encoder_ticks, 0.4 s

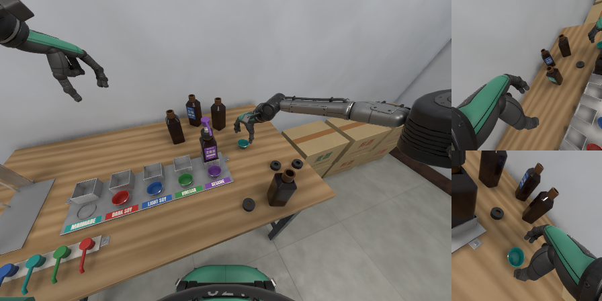R joints 96 30 -110 73 88 -34 13, 633 -82 72, 0 0 -100, 83 56 0, 73, tips 15 3 125, 24 91 126, 6 91 126, -10 41 66, -21 39 60. L joints 101 76 -72 98 87 -76 11, 525 366 334, 0 1 -100, -98 22 0, 67, tips 15 -6 125, 24 -87 125, 6 -88 125, -10 -40 66, -21 -39 60. Torso joints 266. Base. Head 0 41. Camera 128 0 519, 68 0 -73, 0 -100 0
3138,2385,791,2879,3049,1663,2200,73,15,3,125,24,91,126,6,91,126,-10,41,66,-21,39,60,3192,2908,1231,3167,3041,1181,2169,67,15,-6,125,24,-87,125,6,-88,125,-10,-40,66,-21,-39,60,266,0,0,2048,2047,2519

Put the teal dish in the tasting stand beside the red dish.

3115,2378,788,2866,3035,1681,2203,73,15,2,125,24,91,125,6,91,126,-10,41,66,-21,39,59,3192,2907,1231,3167,3040,1180,2171,66,15,-6,125,24,-87,125,6,-88,125,-10,-40,66,-21,-39,59,265,0,0,2048,2047,2519
